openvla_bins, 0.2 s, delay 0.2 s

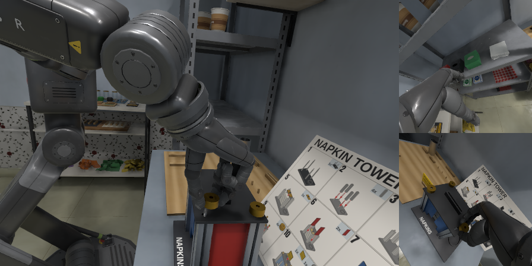R 17 98 328, -9 95 30, 84 -9 53, 16, tips 15 30 124, 23 60 125, 6 62 125, -10 43 56, -22 42 51. L -324 -411 1210, -9 95 30, -88 6 -46, 96, tips 15 12 123, 21 -106 124, 4 -106 125, -13 -107 122, -28 -104 102. Base. Camera 399, 9 -95 -30

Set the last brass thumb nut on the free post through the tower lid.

126 130 132 129 129 126 5 128 128 128 128 128 128 128 128 128 128 128 128 128 128 128 128 128 128 128 128 128 255 128 128 128 128 128 128 128 128 128 128 128 128 128 128 128 128 128 128
